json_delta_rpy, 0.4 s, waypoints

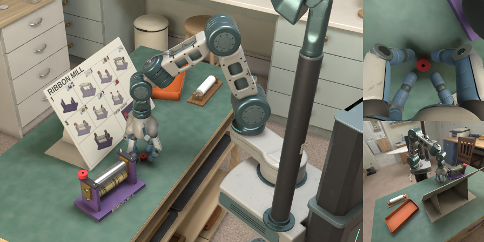R 437 256 30, 0 0 -100, 96 26 0, 45, tips 0 -33 157, 32 0 158, 0 31 157, -32 0 158. Base. Camera -579 1028 1090, 59 -55 -59, -67 -74 2

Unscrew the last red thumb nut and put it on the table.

{"arm": {"position": {"x": -3.6, "y": 19.9, "z": 77.8}, "rotation": {"roll": -0.2, "pitch": 0.2, "yaw": -16.6}, "grip": 0.40, "thumb": {"thumb_x": 0.0, "thumb_y": -8.6, "thumb_z": -0.1}, "index": {"index_x": 9.4, "index_y": 0.0, "index_z": -0.3}, "middle": {"middle_x": 0.0, "middle_y": 10.8, "middle_z": -0.2}, "ring": {"ring_x": -10.0, "ring_y": 0.0, "ring_z": -0.2}}}
